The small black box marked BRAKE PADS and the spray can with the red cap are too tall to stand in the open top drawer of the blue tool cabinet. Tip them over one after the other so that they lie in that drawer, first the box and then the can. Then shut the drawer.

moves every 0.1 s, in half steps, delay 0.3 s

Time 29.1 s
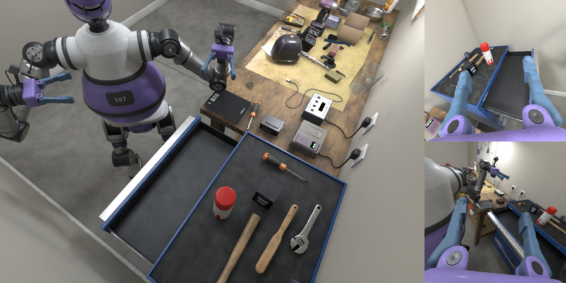C558 R387642392593508535535502406100e296705391 L509647415483516403401499517100e516717485

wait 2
L497496497497504500500
L492490491494508500500
L485484487493512501500
L479478484489516503500
L476470481483520503500e502500484
L473462478479524504500e503496483
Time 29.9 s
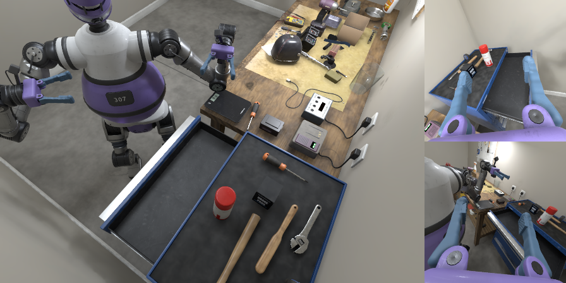C558 R387642392593508535535502406100e296705391 L508646414479513403402499521100e516717483

L471456478477528505500e505496476
L468448478474530508500e505496468
L468442475472530511500e503496466
L471438476469530517500e503494466
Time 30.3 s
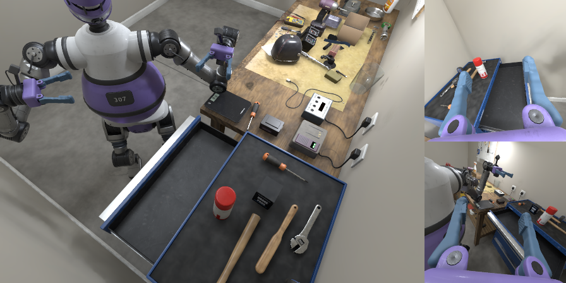C558 R387642392593508535535502406100e296705391 L502638410463500407407500537100e517716479

L476432478469530519500e505494462
L483428474467530524500e505490456
L492426469467528529500e503488458
L501426463470524532500e504486455
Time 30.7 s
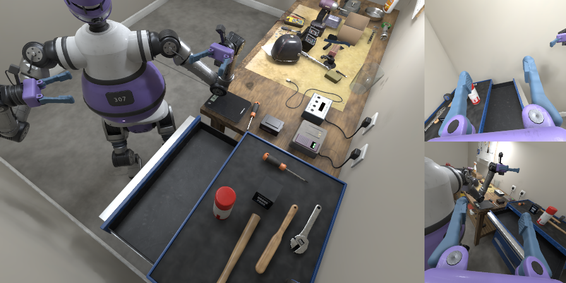C558 R387642392593508535535502406100e296705391 L496625404444476421418502558100e519714471

L512430455474518536500e504484455
L521436441480514542500e504482455
L528444425487508544500e504478455
L534456409495502547500e504474455
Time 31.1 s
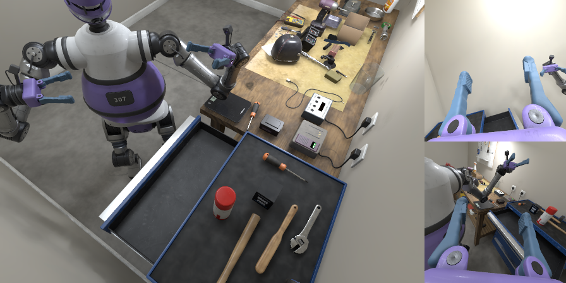C558 R387642392593508535535502406100e296705391 L494608397438446442431501573100e520710461

L537472392504498547500e503472458
L537488378514492543500e504466455
L536500368522486540500e505462456
L527506367526482539500e508454459
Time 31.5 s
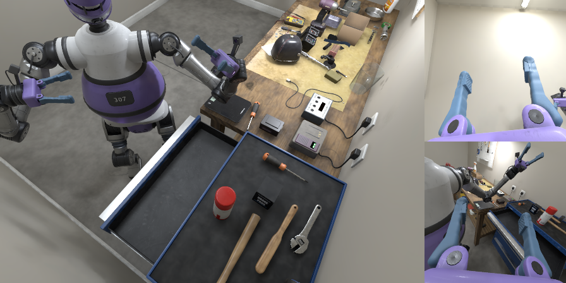C558 R387642392593508535535502406100e296705391 L501597379458424450438484576100e521704450

L520510372532478533500e511444459
L515518377541476527500e511436459
L509528388548476521500e510428462
L504542395554474512500e510426468
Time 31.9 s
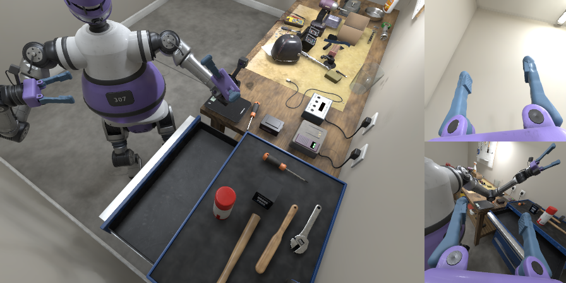C558 R387642392593508535535502406100e296705391 L508597349487426434439454564100e522694439

L504558407558474505500e509422472
L508572422564474500500e507424479
L512578444565474495500e505424482
L518582463567474491500e503426486
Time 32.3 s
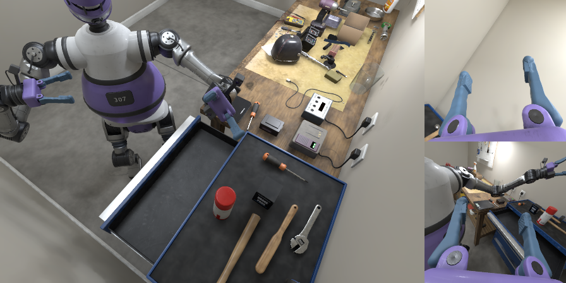C558 R387642392593508535535502406100e296705391 L510604325510453412437429530100e523679432

L524582482567476488500e502430490
L528580500567480488500e503436497
Re500500500 L532574519564480488500e500438500
L535564533561482488500e500442503
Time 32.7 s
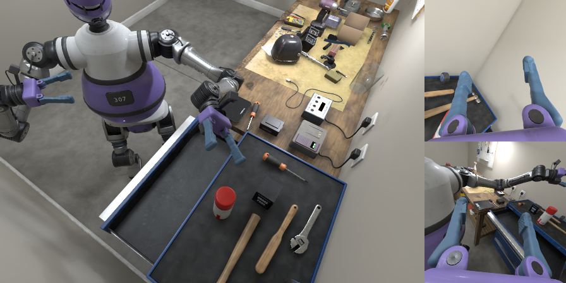C558 R387642392593508535535502406100e296705391 L514622314529499404432429480100e524663429

L536554540558484491500e497446503
L535546547554486492500e498452507
L532538553550488494500e498458507
L530528554544488496500e497462506
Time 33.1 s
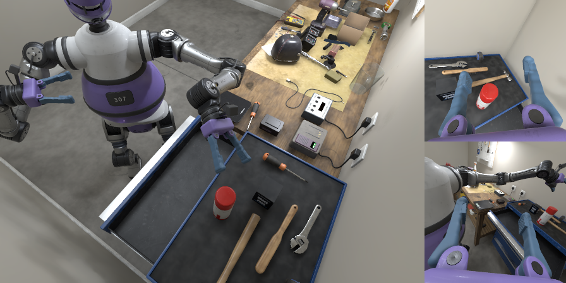C558 R387642392593508535535502406100e296705391 L521638319544539419433455442100e524651430

L526520553538490496500e497466506
L522516548534492498500e498472507
L518510541528494500500e498478507
L512506533523494500500e497482506
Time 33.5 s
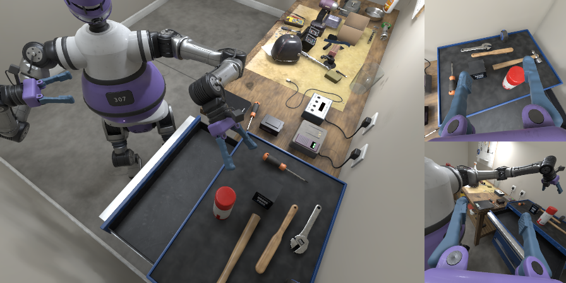C558 R387642392593508535535502406100e296705391 L528645330552562442438482424100e524642432

L508506526516496499500e497486500
L503502514508498500500e500492503
L503500506
hold
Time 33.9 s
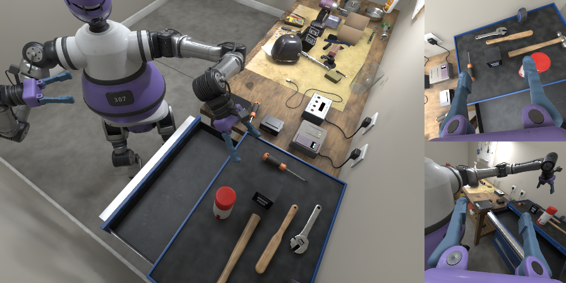C558 R387642392593508535535502406100e296705391 L532648339555572458441498419100e524638433

hold
hold
L504512496
L511526492
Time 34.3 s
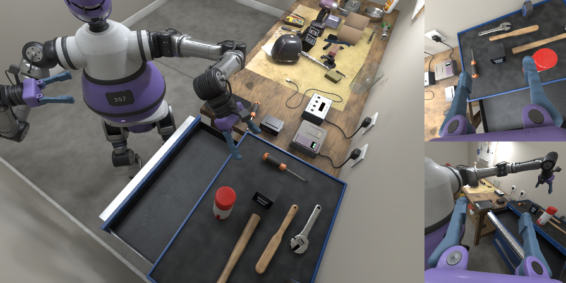C558 R387642392593508535535502406100e296705391 L532648341555573460441500419100e524638433

L523546483
L529564478
L534576475
L537580472500500500500
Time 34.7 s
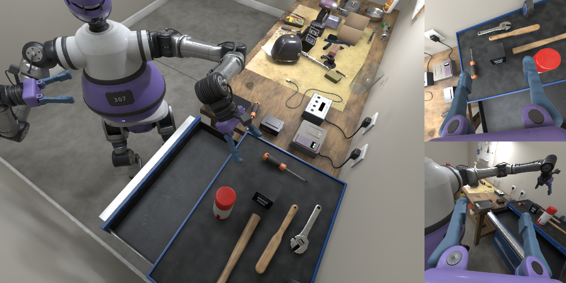C558 R387642392593508535535502406100e296705391 L534652339555573460441500419100e524639433

L536576474
L530568476
L521550485
L513530490
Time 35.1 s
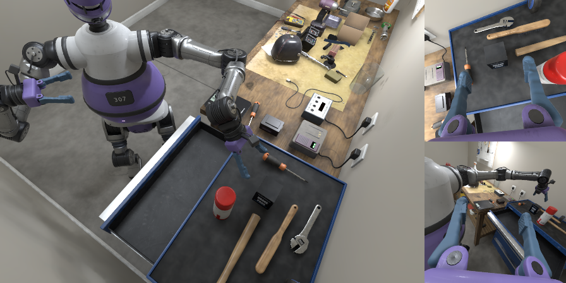C558 R387642392593508535535502406100e296705391 L543671333555573460442500419100e525648431

L507514496
hold
L500500500
hold
